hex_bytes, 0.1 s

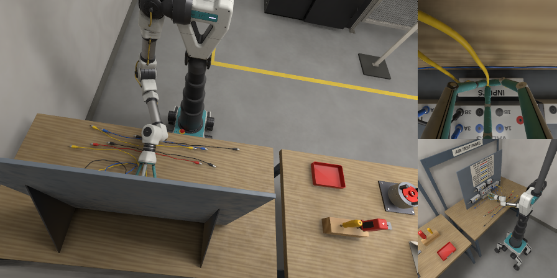R -163 1117 245, -9 35 -93, 85 -47 -25, 4, tips 0 -7 199, 7 4 197, -9 6 198. Base. Camera 1964, 12 89 44, 99 -13 0

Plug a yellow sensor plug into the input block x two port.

800800800800800800F83800800800800800800800800800800800800
